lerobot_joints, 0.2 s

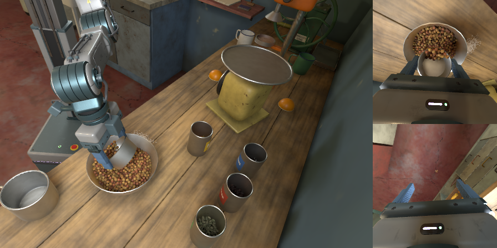R joints 48 0 68 0 -116 0, 725 -239 224, 0 0 -100, 0 100 0, 110. L joints 36 21 65 4 -97 67, 678 498 110, 5 24 -97, -98 21 0, 82. Torso joints 917. Camera 999 625 576, -68 9 -73, 0 99 12
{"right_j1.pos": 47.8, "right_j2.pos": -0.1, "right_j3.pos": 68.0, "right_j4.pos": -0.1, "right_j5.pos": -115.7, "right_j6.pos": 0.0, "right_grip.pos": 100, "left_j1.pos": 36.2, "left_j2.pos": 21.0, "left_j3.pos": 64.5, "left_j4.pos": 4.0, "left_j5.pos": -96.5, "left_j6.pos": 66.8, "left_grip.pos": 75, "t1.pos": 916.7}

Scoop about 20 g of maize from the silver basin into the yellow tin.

{"right_j1.pos": 47.8, "right_j2.pos": 0.0, "right_j3.pos": 68.1, "right_j4.pos": -0.1, "right_j5.pos": -115.7, "right_j6.pos": 0.0, "right_grip.pos": 100, "left_j1.pos": 40.1, "left_j2.pos": 24.7, "left_j3.pos": 58.7, "left_j4.pos": 15.7, "left_j5.pos": -99.0, "left_j6.pos": 64.6, "left_grip.pos": 69, "t1.pos": 916.7}
